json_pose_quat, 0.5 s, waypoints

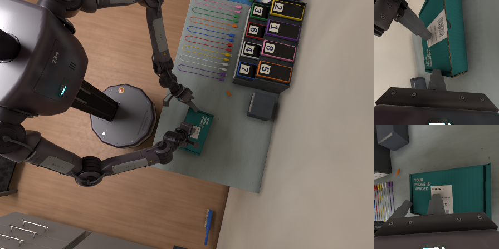R 583 19 84, 31 40 -86, 7 -91 -40, 0. L 559 125 80, 77 -29 -57, -53 20 -82, 0. Base. Camera 597 -86 1246, -4 10 -99, 94 34 -1
{"right": {"position": [0.583, 0.019, 0.084], "rotation": [0.206, -0.965, 0.001, -0.162], "gripper": 0.000}, "left": {"position": [0.559, 0.125, 0.080], "rotation": [0.264, -0.506, 0.727, -0.382], "gripper": 0.000}, "base": [0.000, 0.000, 0.000]}

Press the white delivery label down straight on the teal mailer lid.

{"right": {"position": [0.595, 0.018, 0.079], "rotation": [0.207, -0.965, 0.001, -0.162]}, "left": {"position": [0.558, 0.125, 0.078], "rotation": [0.263, -0.506, 0.728, -0.380], "gripper": 0.001}}
